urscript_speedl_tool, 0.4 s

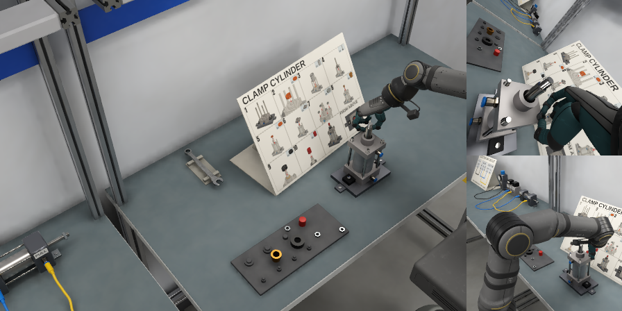R 328 1082 1111, 0 100 0, -99 0 14, 2, tips 12 28 91, 18 48 92, 5 38 60. Base. Camera 1220, -2 72 69, 100 3 0

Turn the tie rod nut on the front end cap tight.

speedl(in_tool([0.000, 0.000, 0.000, 0.00, 0.00, 0.00]), a=5)
rq_move(241)
set_thumb([0.001, -0.018, 0.003])
set_index([-0.006, 0.021, 0.003])
set_middle([0.000, 0.000, 0.000])
set_base([0.000, 0.000, 0.000])
